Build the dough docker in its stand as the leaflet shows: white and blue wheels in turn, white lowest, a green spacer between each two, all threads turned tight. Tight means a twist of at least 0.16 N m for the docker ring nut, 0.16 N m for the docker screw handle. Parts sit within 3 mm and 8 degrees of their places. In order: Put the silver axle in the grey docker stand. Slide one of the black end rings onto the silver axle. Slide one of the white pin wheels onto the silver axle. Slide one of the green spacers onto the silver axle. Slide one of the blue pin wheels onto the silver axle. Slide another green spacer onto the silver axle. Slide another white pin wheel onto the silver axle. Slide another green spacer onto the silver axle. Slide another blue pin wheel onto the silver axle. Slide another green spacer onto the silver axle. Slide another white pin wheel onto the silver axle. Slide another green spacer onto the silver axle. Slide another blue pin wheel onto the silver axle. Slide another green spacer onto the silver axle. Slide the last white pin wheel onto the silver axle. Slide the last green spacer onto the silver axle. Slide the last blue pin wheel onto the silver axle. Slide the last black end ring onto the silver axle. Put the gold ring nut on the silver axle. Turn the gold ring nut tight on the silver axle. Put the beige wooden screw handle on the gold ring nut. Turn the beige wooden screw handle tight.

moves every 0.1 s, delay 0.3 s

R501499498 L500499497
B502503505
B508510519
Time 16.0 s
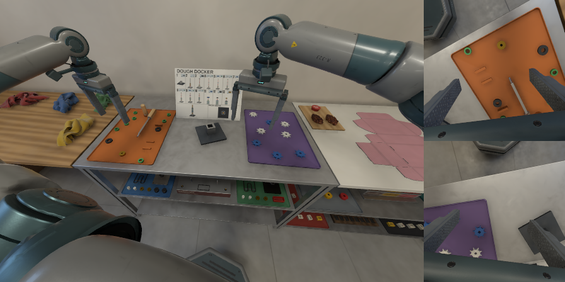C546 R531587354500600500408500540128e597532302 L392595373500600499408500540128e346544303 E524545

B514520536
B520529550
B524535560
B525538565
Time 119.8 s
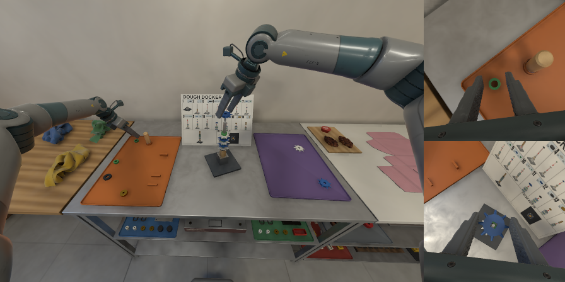C541 R507575380471591531573500568057e602523320 L378638424522590536586500448042e368553317 E501540

R501515499 L500520500
R501517498 L500517499
R501521498 L501510498
R501526498 L501505498
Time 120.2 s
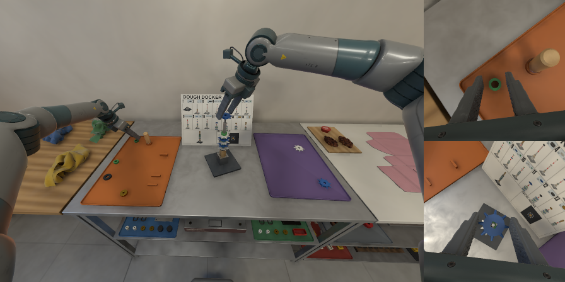C541 R507578380471591531573500568057e602525320 L377643425522591536586499449042e370558318 E501540

R501534499e502517504
R502538499
R501530499
R501519499
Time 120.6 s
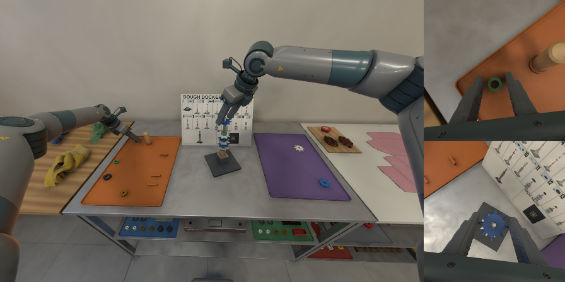C541 R507586380471591531573500568057e603530321 L377647425522590536586500449042e371560319 E501540

hold
hold
hold
hold
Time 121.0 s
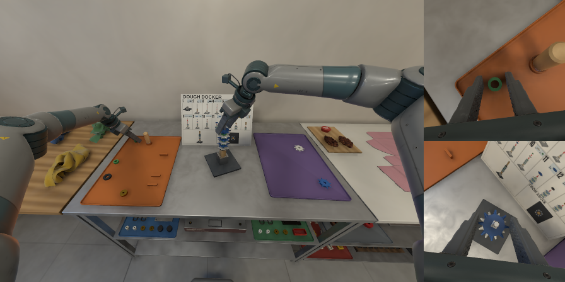C541 R507596380471591531573500568057e604533322 L377647425522591536586500449042e371560319 E501540

R501499499500500500517 L501499499500500500479
hold
hold
L502499498
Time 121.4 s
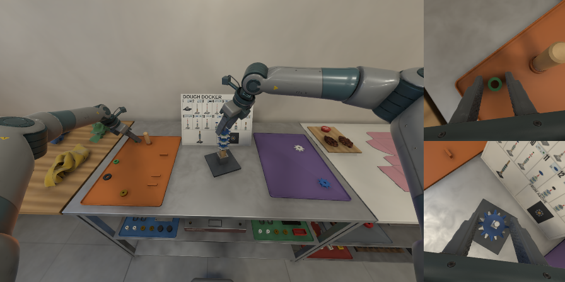C541 R507596380471591531573500568074e604533322 L377647425522590536586500449025e371560319 E501540

R503499496
R508497493
R519496488 L502495498
R533494485500501500500 L502489498
R548497486500502500500 L503474498500501500500
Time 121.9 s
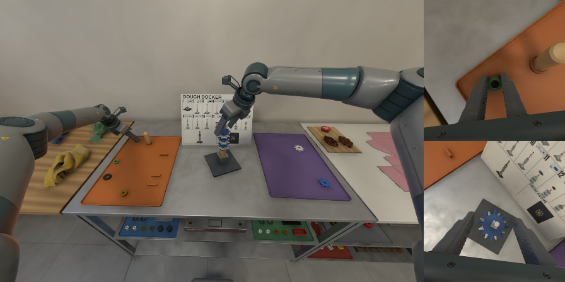C541 R508596379472591531573500568074e605533321 L377647425522590537586500449025e371560319 E501540

R561500491500503501500e544506471 L505457497500502500500e500475498
R569506499500503501500 L512443494500506500500
R573512508500503500500 L521433491500509500500
R574517514499504500500 L533431487500514500500
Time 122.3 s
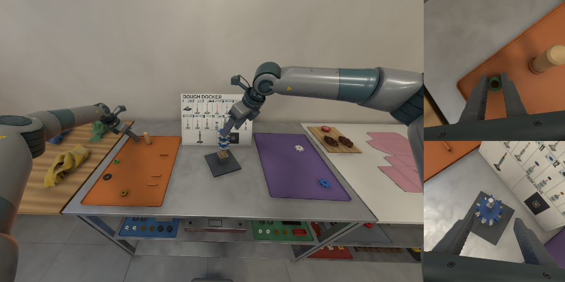C541 R519595375472591532574499567074e617534314 L378643425522590536586499448025e370555318 E501540

R573520519499504499500 L544434484500517500500
R573522521500504500500e527520476 L553440480500520500500
R572522522500504500500e522517479 L561446477500521500500
R571524522500505500500e519517481 L566452475499521500500
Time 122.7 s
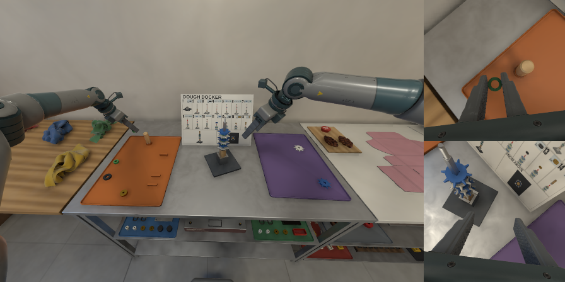C541 R544599378473590533577500564074e631541303 L385621422526590534579500439025e367542315 E501540

R570524523501505499500e514518486 L570456474499521500500
R570525524501504499500e511517489 L572461474499522500500e519476507
R569526525501504499500e507515493 L574464474500522500500
R569527525501504500500 L574467473500521500500
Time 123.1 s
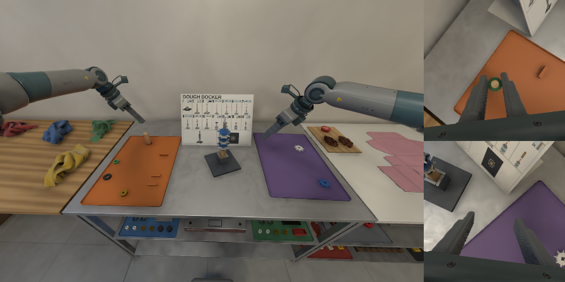C541 R568608386474591533580501560074e639547295 L406603415533590527562501422025e368531313 E501540

R567528525501505500500 L575469472500521499500
R566530524500505499500 L574471471499521499500
R565532524500505499500 L575473472499521499500e533486516
R560534523501504499500 L575475472499521500500
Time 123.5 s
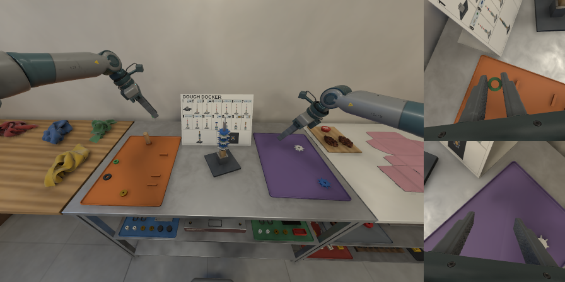C541 R592617395475590535583501556074e641552292 L431590406538591518541501409025e374523315 E501540

R552535520501503499500 L576476472500521500500
R539531515501502499500 L577478471500521500500
R525524510501502499500 L576481470500521499500e546492519
R513515505 L575484470500521499500e550494519
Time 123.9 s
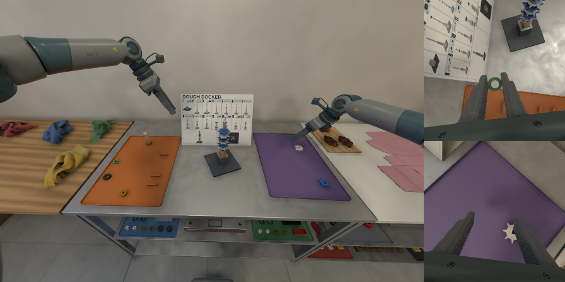C541 R614629404477591536585501552074e639559295 L457582397541591507516500401025e386518320 E501540

L576487471500520499500e553496518
L573491472500518499500e554499518
L567496474500515499500e551501516
L554499479500511499500
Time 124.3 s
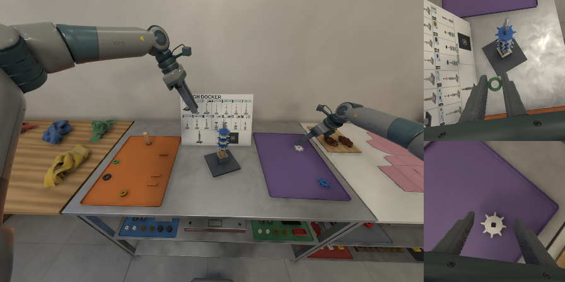C541 R623637407478590537586500551074e637563297 L483575387542591497491500400025e401514325 E501540

L538501485
L522501491500503499500
L509500495
hold
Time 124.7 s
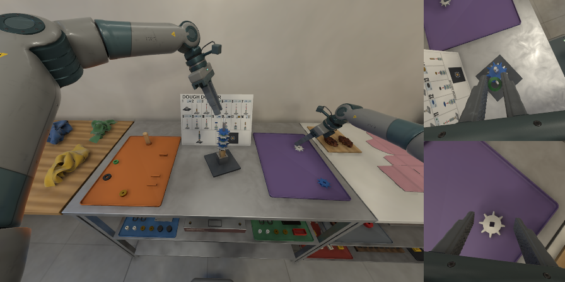C541 R623638407479590537586500551074e636563297 L506574379541591489474500403025e415514329 E501540

L499499498500500500500
hold
hold
L499499499
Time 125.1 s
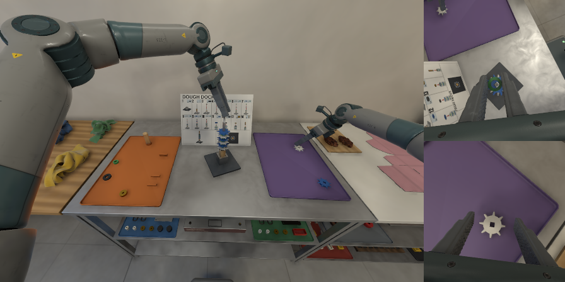C541 R623637407479590537586500551074e637563297 L510575378541590489473500404025e417514329 E501540

hold
R497498499 L497500499
hold
R497498499 L497500499
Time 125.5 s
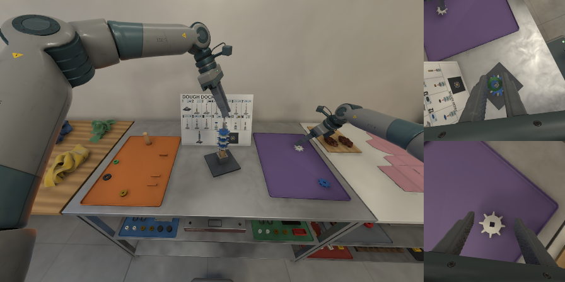C541 R623637407479590537586500551074e637563297 L510575378541591489473500404025e417514329 E501540

hold
hold
hold
R499502499 L499501499
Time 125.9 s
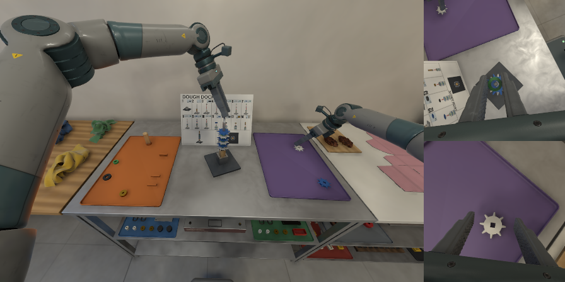C541 R622637407479590537586500551074e637563297 L509575378541591489473500404025e417514329 E501540

R499508499 L499503498
R498516499 L499507498
R498520500 L499511498
R499520499 L498514498
R499516499 L498516498
R499510499 L498518499
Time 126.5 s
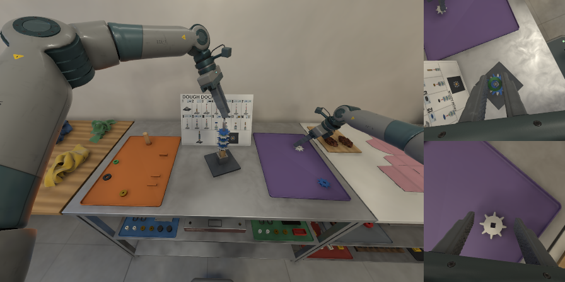C541 R622641407479590537586500551074e636565298 L509577378541591489473500404025e417516330 E501540

R498505499 L499522499
L499530499
R499500499 L499534499e501517506
L499528499
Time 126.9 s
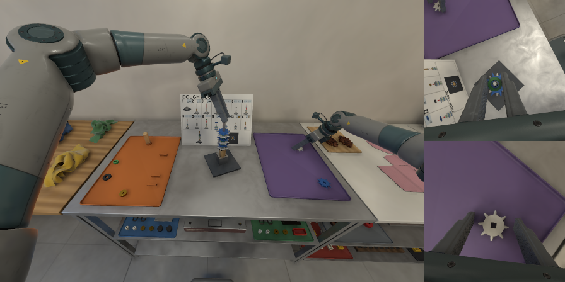C541 R622647408479590537586500551074e635568299 L509583378541591489473500404025e416519331 E501540

L499517499
hold
hold
hold
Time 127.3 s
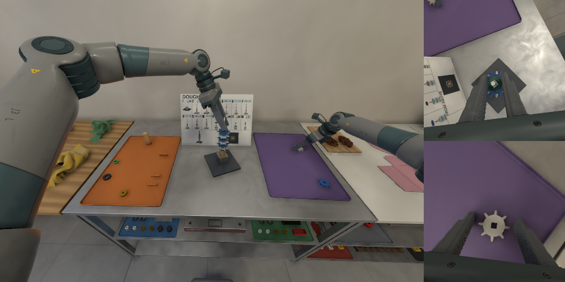C541 R622647408478590537586500551074e635568299 L509593378541590488473500404025e415523332 E501540

R499499499500500500479 L499499499500500500517
hold
hold
hold
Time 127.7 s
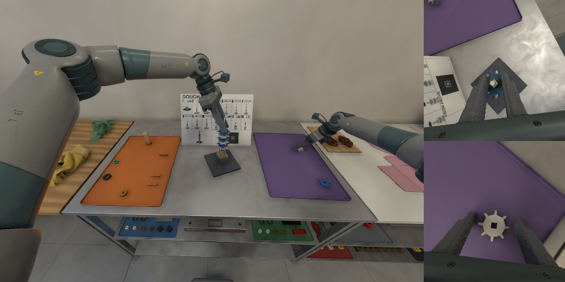C541 R622647408478590537586500551073e635568299 L509594378541591489473500404025e415523333 E501540

L497499499
R498499498500500500495 L492498500
R498498498 L484496502
R497492498 L469494504
R495484498 L453494506
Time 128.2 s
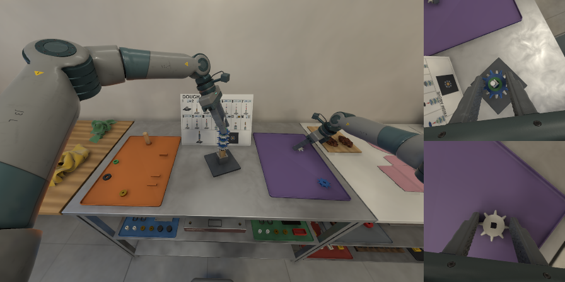C541 R622647408478590537586500551057e635568299 L509594378541591488473500404042e415523333 E501540

R489469497500501500500 L437498506e459504490
R481457495 L427502504
R471446492500502500500 L422507501
R461442489500502500500 L421511500
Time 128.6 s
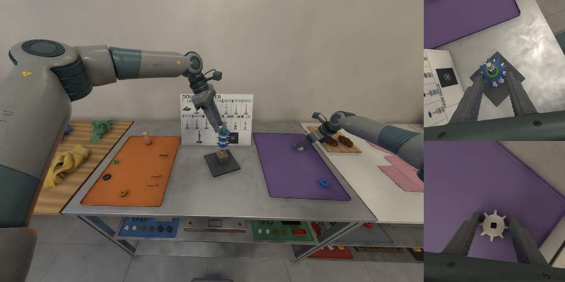C541 R621644407478590537586500550057e636565298 L498593380541591489473500404042e404523330 E501540

R452442487500502500500e501469498 L422516498e452515481
R446445486500503500500e498469501 L422519498e455515480
R443447485499503500500 L422520497e457517479
R440450484499503500500 L422521497e460519479
